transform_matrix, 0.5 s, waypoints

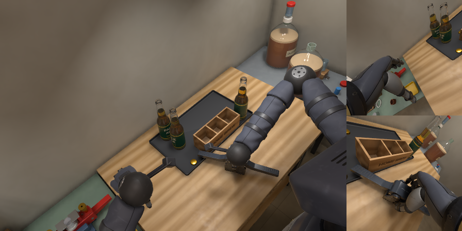R 422 -153 69, 0 0 -100, 51 -86 0, 43, tips 15 7 125, 15 87 126, 6 44 74, -10 40 66, -21 39 60. L 471 234 258, 0 0 -100, -100 0 0, 96, tips 15 12 123, 21 -106 124, 4 -106 125, -13 -107 122, -28 -104 102. Camera 89 279 944, 59 -33 -74, -60 -79 -13
right matrix: 0.857 0.515 0.003 0.422 0.515 -0.857 0.004 -0.153 0.004 -0.002 -1.000 0.069; gripper: 0.043; thumb: 0.015 0.007 0.125; index: 0.015 0.087 0.126; middle: 0.006 0.044 0.074; ring: -0.010 0.040 0.066; little: -0.021 0.039 0.060
left matrix: 0.001 -1.000 -0.001 0.471 -1.000 -0.001 0.000 0.234 0.000 0.001 -1.000 0.258; gripper: 0.096; thumb: 0.015 0.012 0.123; index: 0.021 -0.106 0.124; middle: 0.004 -0.106 0.125; ring: -0.013 -0.107 0.122; little: -0.028 -0.104 0.102

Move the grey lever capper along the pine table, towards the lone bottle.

right matrix: 0.856 0.516 0.005 0.422 0.516 -0.856 -0.003 -0.153 0.002 0.005 -1.000 0.069; gripper: 0.036; thumb: 0.015 0.011 0.125; index: 0.015 0.081 0.126; little: -0.021 0.039 0.059
left matrix: 0.000 -1.000 -0.001 0.471 -1.000 0.000 0.000 0.233 0.000 0.001 -1.000 0.258
